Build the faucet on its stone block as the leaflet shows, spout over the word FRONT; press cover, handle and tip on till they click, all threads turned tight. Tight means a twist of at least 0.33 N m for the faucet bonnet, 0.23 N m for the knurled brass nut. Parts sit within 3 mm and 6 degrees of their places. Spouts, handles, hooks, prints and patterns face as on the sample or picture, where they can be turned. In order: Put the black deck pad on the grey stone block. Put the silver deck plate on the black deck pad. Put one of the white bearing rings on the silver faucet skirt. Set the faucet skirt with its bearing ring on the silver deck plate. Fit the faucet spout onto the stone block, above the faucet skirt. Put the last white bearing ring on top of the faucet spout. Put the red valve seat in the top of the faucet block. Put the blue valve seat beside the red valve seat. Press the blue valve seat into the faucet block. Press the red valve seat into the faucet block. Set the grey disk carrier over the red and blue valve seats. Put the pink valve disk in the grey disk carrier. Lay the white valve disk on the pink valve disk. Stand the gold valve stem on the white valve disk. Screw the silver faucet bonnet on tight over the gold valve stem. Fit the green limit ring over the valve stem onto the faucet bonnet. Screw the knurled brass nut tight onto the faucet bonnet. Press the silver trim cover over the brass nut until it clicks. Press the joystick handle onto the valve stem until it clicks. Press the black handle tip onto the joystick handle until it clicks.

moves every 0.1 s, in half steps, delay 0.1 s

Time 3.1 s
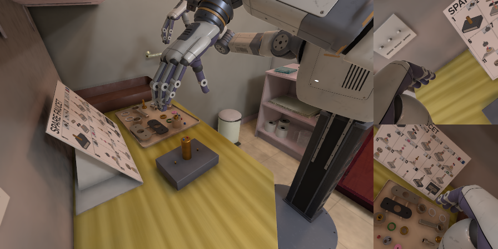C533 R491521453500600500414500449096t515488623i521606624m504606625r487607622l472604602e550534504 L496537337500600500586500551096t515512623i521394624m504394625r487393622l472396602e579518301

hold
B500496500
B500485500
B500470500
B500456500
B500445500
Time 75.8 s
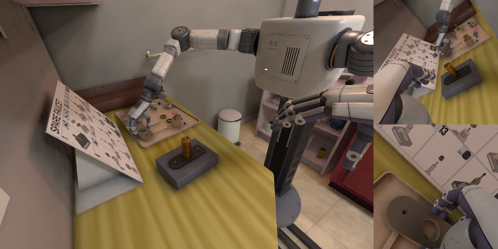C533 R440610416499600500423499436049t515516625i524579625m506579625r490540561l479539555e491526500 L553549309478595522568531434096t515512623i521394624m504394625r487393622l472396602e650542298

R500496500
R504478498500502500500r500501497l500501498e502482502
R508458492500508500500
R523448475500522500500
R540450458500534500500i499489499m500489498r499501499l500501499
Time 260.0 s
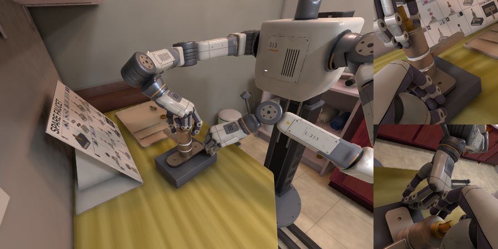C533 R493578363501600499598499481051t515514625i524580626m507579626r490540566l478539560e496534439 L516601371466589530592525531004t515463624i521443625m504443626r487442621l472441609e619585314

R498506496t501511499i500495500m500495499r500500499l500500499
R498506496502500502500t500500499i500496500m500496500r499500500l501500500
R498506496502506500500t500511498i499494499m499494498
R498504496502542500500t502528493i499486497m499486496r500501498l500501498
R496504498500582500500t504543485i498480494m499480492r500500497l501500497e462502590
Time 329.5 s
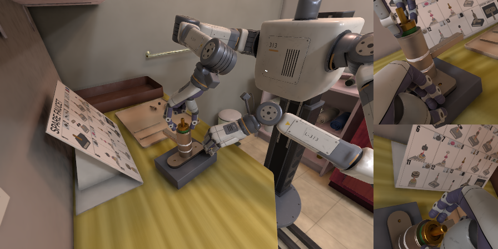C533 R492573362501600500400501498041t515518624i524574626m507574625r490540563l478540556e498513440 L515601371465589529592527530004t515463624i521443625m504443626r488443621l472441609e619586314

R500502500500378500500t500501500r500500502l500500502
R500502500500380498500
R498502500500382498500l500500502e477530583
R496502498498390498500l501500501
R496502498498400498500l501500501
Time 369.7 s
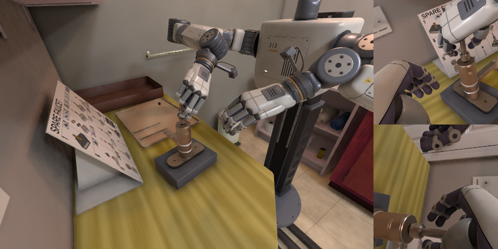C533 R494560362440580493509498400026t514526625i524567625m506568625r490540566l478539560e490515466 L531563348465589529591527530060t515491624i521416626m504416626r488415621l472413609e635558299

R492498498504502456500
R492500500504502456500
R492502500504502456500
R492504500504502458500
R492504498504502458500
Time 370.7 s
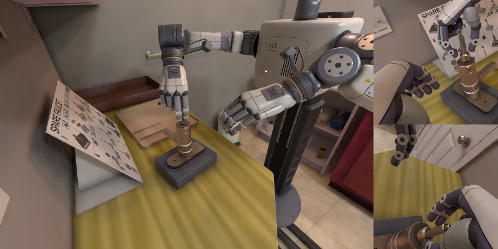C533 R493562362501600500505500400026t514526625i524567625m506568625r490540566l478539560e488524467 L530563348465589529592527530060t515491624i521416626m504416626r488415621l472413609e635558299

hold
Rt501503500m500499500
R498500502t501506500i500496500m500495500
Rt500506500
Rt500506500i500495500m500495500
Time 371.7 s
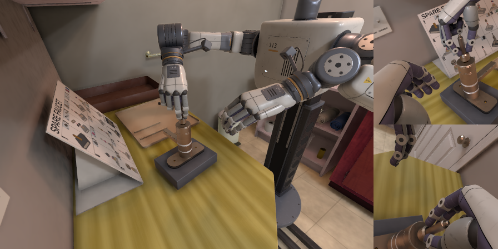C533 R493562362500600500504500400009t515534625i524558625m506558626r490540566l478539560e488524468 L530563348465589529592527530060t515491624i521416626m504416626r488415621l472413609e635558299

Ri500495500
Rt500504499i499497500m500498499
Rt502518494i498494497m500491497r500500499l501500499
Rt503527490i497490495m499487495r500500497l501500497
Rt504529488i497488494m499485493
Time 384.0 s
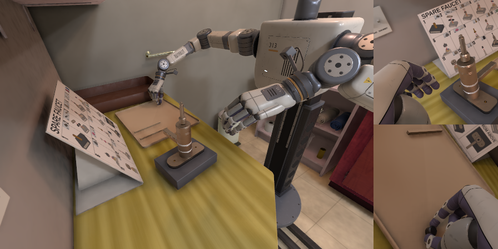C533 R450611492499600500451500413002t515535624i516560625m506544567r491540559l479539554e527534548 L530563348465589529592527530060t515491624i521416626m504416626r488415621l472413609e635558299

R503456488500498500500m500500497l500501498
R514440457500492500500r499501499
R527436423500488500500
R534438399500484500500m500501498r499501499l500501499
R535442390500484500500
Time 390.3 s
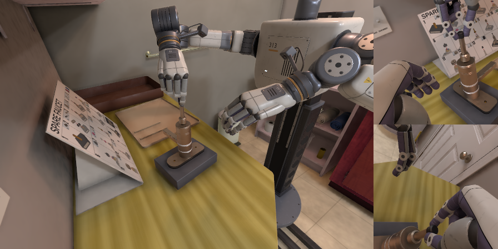C533 R493552363499600498518498402000t515536624i516559625m506545563r490543556l478542551e488521467 L531563348465589529591527530060t515491624i521416626m504416626r488415621l472413609e635558299

R500498498
hold
hold
R500496500
R500494500
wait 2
R502498500t502521492i504480492
Rt500501500i500499500
R502500500t500498500i499502500
Rt500496500i497504500
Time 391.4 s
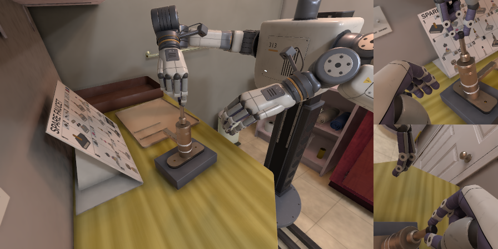C533 R493551363498600498517498402002t515535624i519560626m506545563r490543556l478542551e488520467 L530563348465589529592527530060t515491624i521416626m504416626r488415621l472413609e635558299

Rt500489499i498510499m500500502r500499502l500499501
R500496500t500475499i498523499m500497504r500498505l500498505
R498472502t500477500i499520500m500498507r500499504l500499504e504480498
R492446510t500486500i500512500m500499507r500497504l501498504e506466502
R476436539m500501506r500498504l501499504
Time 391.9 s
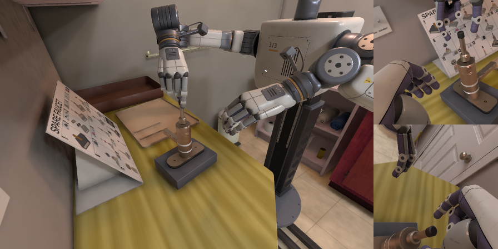C533 R493550363499600498518498402034t515513624i515581625m506542567r490542560l478540554e489519467 L530563348465589529592527530060t515491624i521416626m504416626r488415621l472413609e635558299

R457444572m500501504l501499504
R440460599r500500502
R436472607r500500502
R446482590e501506566
R461488568e504498554
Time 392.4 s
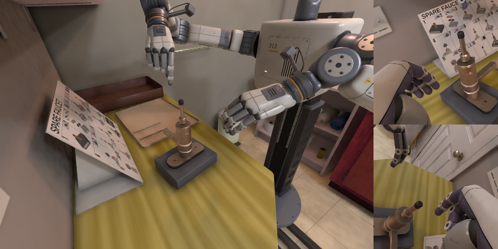C533 R483538379498600497518498402041t515509624i515584625m506543574r490540565l479539559e489517480 L530563348465589529591527530060t515491624i521416626m504416626r488415621l472413609e635558299

R480494537e503496528
R491498514
hold
hold
hold
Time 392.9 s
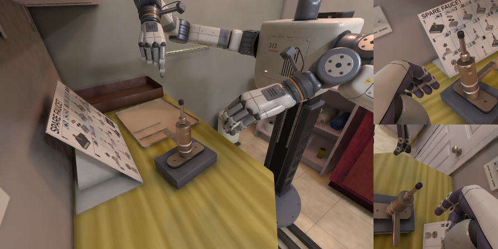C533 R477536388498600497518498402041t515509624i515584625m506543574r490540565l479539559e489517487 L531563348465589529591527530060t515491624i521416626m504416626r488415621l472413609e635558299

hold
hold
hold
hold
hold
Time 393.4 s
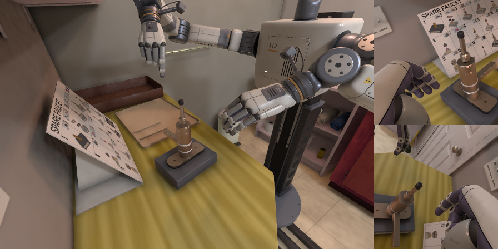C533 R477536388498600498518498402041t515509624i515584625m506543574r490540565l479539559e489517487 L530563348465589529591527530060t515491624i521416626m504416626r488415621l472413609e635558299

hold
hold
hold
hold
hold
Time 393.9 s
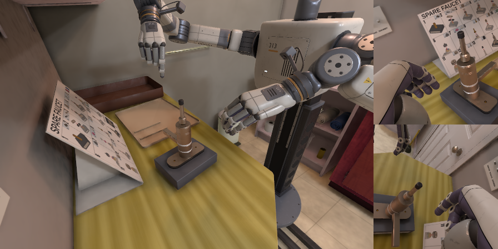C533 R477536388498600498518498402041t515509624i515584625m506543574r490540565l479539559e489517487 L530563348465589529592527530060t515491624i521416626m504416626r488415621l472413609e635558299

done
